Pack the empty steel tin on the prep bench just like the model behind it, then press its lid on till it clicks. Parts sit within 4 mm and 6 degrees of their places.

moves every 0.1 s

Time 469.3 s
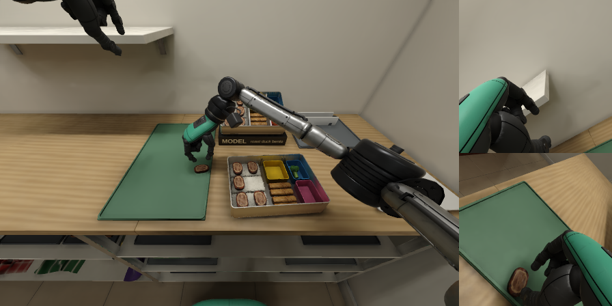C542 R477584334499600499403499477016t515524624i515566625m507544574r490540566l478539559e565553294 L444509342500582558503558419020t516478624i515428626m506457574r490460566l479461560e380518250 E500534

R500494500t499504500i500496500
R500490499i500496500
R500487499t499504500i500495500
R499488500t500495500i500509500
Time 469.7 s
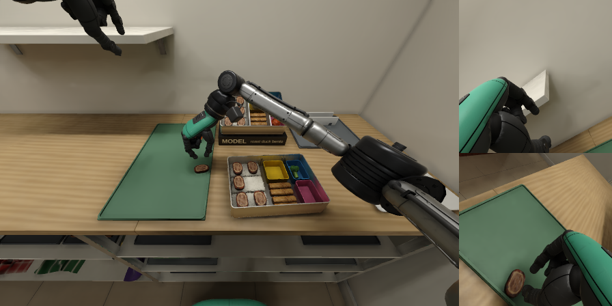C542 R477580334499600499403499477009t515528624i515561625m507544574r490540566l478539559e564552294 L444509342500582558503558419020t516478624i515428626m506457574r490460566l479461560e380518250 E500534

R497493500t500489500i499516500
R497499500t501483500i500521500
Rt501485500i500516500
Rt500490500
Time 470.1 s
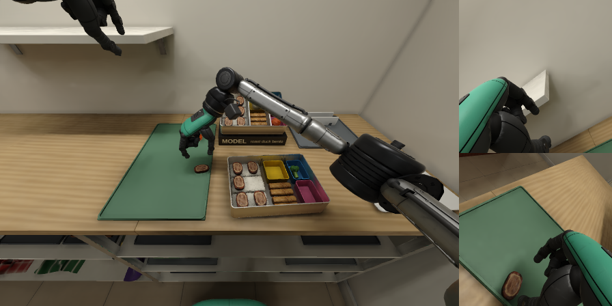C542 R476580334499600499403499477037t515511624i515583626m507544575r490540566l478539559e563551295 L444509342500582558503558419020t516478624i515428626m506457574r490460566l479461560e380518250 E500534

hold
hold
hold
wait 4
R502505500500501501500
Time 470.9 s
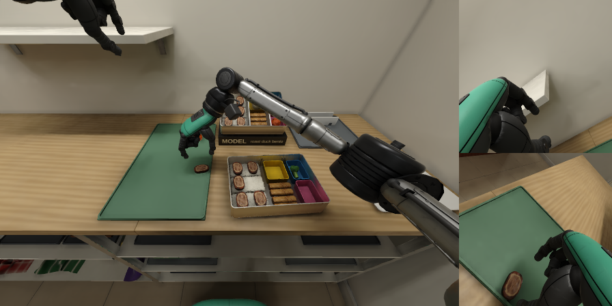C542 R476580334499600499403499477041t515508624i515585626m507544575r490540566l478539559e563551295 L444509342500582558503558419020t516478624i515428626m506457574r490460566l479461560e380518250 E500534

R504512500
R504519500500501501500
R502522499
R500524499
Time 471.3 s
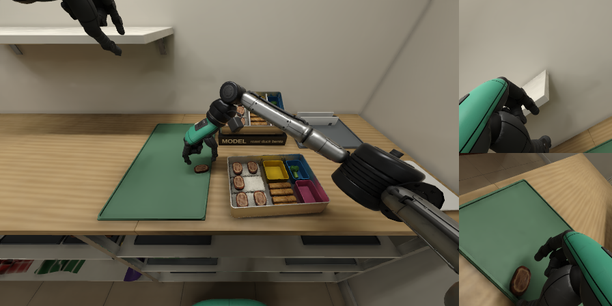C542 R477588334498600499402498478041t515508624i515585626m507544575r490540566l478539559e565555293 L444509342500582558503558419020t516478624i515428626m506457574r490460566l479461560e380518250 E500534

R500523500
R500519500
R500513500
R500506500
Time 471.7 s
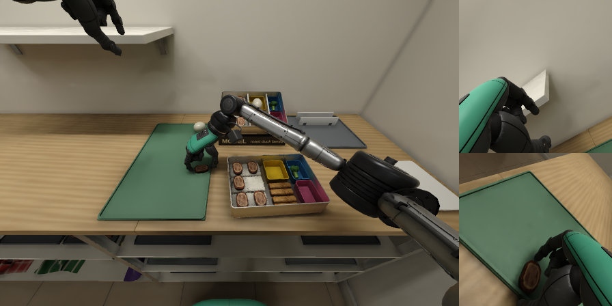C542 R477595334498600499402498478041t515508624i515585626m507544575r490540566l478539559e565559292 L444509342500582558503558419020t516478624i515428626m506457574r490460566l479461560e380518250 E500534

hold
hold
R500500500
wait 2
Rt500504500i500498500
R500501499t500506500i500495500
Rt500506500
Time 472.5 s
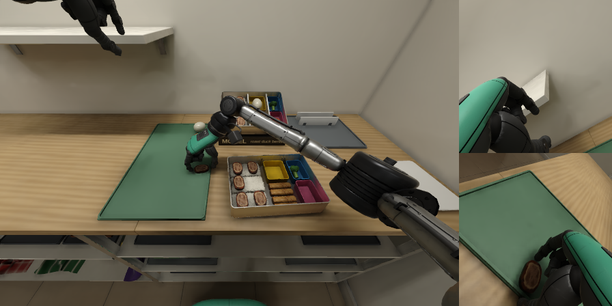C542 R477595334498600499402498478038t515511624i515584625m507544575r490540566l478539559e566559292 L444509342500582558503558419020t516478624i515428626m506457574r490460566l479461560e380518250 E500534

Rt500504500
Rt500499500i500495500
hold
hold
Ri500495500
hold
hold
Ri501495500
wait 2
Ri500495500
hold
Ri500495500
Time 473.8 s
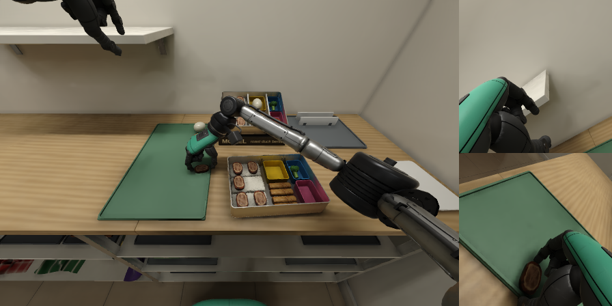C542 R477595334497600499402497478035t515512624i514580626m507544575r490540566l478539559e566559292 L444509342500582558503558419020t516478624i515428626m506457574r490460566l479461560e380518250 E500534

R501501501i501494500
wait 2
Rt500503500i500497499m500500499
Rm500500498r500500499l501501499
Ri500497499r500500498
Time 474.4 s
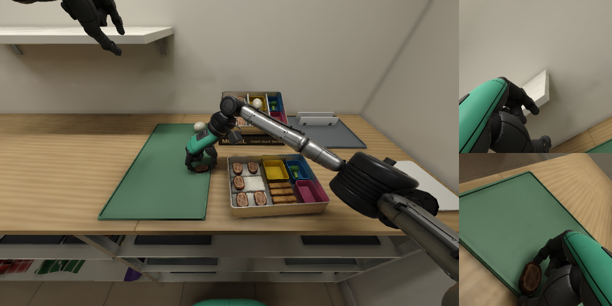C542 R477595334498600499402497478033t515513624i515579625m507544573r490540566l479539559e565559292 L444509342500582558503558419020t516478624i515428626m506457574r490460566l479461560e380518250 E500534

Rm500499498
Rt500501500l500500499
Rr500500499
R501499500
R501495500
R500488500
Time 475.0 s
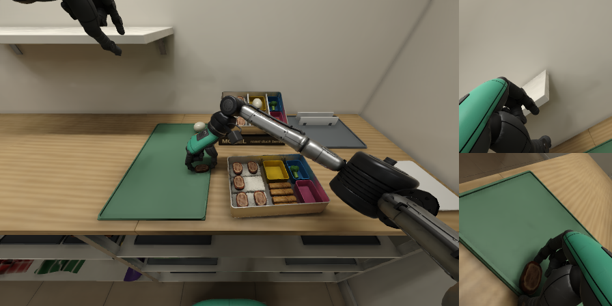C542 R477594334498600499402498478032t515514624i514579625m507543572r490540564l479539558e566559292 L444509342500582558503558419020t516478624i515428626m506457574r490460566l479461560e380518250 E500534

R500479500500500499500t500501500e499487504
R500473500i501497500e499484505
R500481500t500501500i500498500
R499493499t500502500i500498500
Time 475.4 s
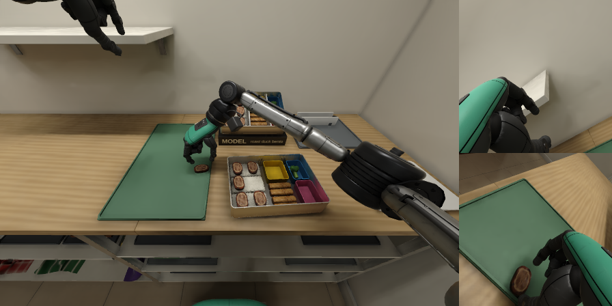C542 R477586334499600499402499478030t515514624i515575625m507543572r490540564l479539558e565554294 L444509342500582558503558419020t516478624i515428626m506457574r490460566l479461560e380518250 E500534

Rt500503500m499500503r500500502l500500502
R500500500t500505500i500497500
Rt500505500i500497501r500500502
Rt500505500i500497501
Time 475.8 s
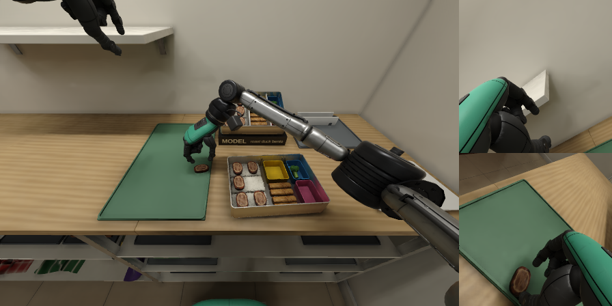C542 R477586334499600499402499478024t515519624i515573625m506543574r490540566l478539559e565554294 L444509342500582558503558419020t516478624i515428626m506457574r490460566l479461560e380518250 E500534

Rt500504500i500496500
Rt500504500i500494500
R500498500t500504500i500494500
R500493500t500504500i500495500
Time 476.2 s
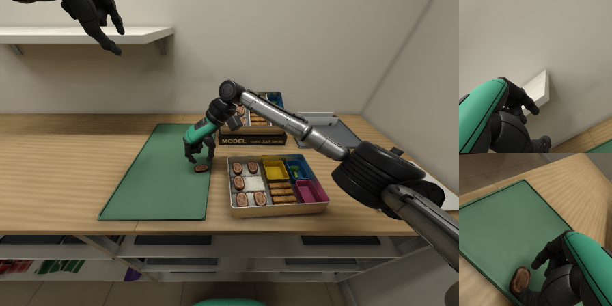C542 R477586334499600499402499478017t515524624i515568626m506543574r490540566l478539559e565554294 L444509342500582558503558419020t516478624i515428626m506457574r490460566l479461560e380518250 E500534

R500488500t500504500i500494500
R500484499t499504500i500494500
R499484499t500496500i500507500
R497490500t500489500i500514500
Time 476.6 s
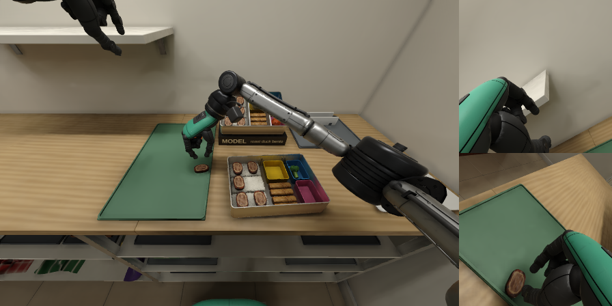C542 R477580334499600499402499478011t515527624i515563626m506543575r490540566l478539559e565552294 L444509342500582558503558419020t516478624i515428626m506457574r490460566l479461560e380518250 E500534

R496497501t500484500i500520500
Rt500485500i500516500
hold
hold
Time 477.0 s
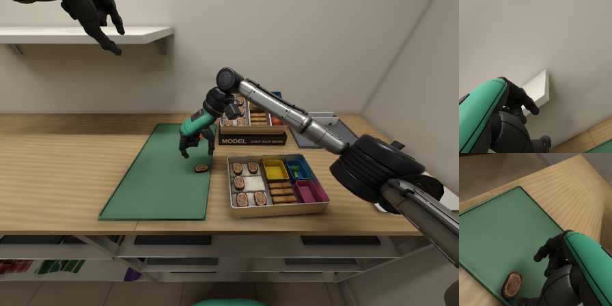C542 R476580335499600499402499478039t515510625i515584626m506543575r490540566l478539559e564551295 L444509342500582558503558419020t516478624i515428626m506457574r490460566l479461560e380518250 E500534

hold
R502506500
R504513500500500501500
R504519500
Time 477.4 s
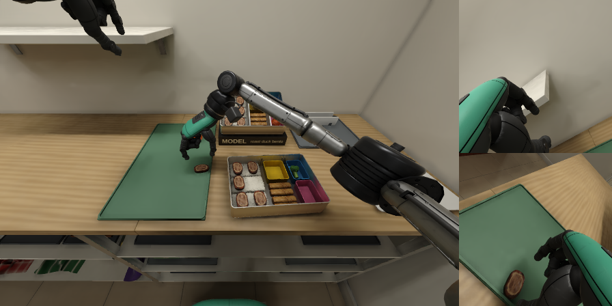C542 R477582335499600499402498478041t515508624i515585626m506543575r490540566l478539559e565553294 L444509342500582558503558419020t516478624i515428626m506457574r490460566l479461560e380518250 E500534

R502522500
R500524499
R500524500
R500519500
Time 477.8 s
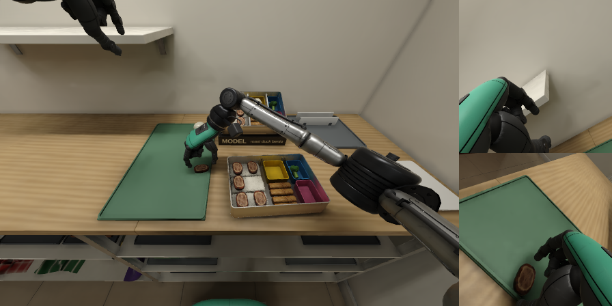C542 R477592335498600499402498478041t515508624i515585626m506543575r490540566l478539559e565558293 L444509342500582558503558419020t516478624i515428626m506457574r490460566l479461560e380518250 E500534

R500513500
R500506500
hold
hold
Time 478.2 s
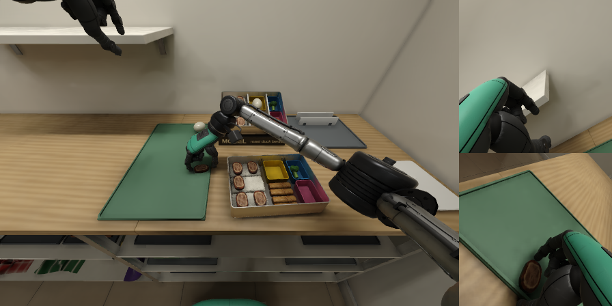C542 R477595335498600499402498478041t515508624i515585626m506543575r490540566l478539559e565559292 L444509342500582558503558419020t516478624i515428626m506457574r490460566l479461560e380518250 E500534

Rt500505500i500497500
hold
Rt500505500
Rt500504500
Rt500503500i500496500
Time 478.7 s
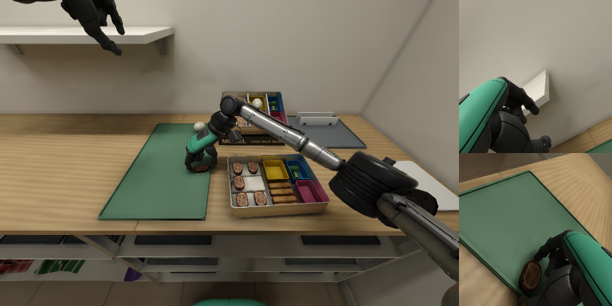C542 R477595335498600499402498478035t515514625i515584626m506543575r490540566l478539559e565559292 L444509342500582558503558419020t516478624i515428626m506457574r490460566l479461560e380518250 E500534

Rt500503500
Rt500498500
Ri500496500
hold
Ri500496500
hold
Ri500496500
Ri500495500
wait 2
Rt500501500i500499500
Rt500502500i500497500m500500498r500500499l501500499
Rr500500498
Rt500502500i500497499m501500498l500500498
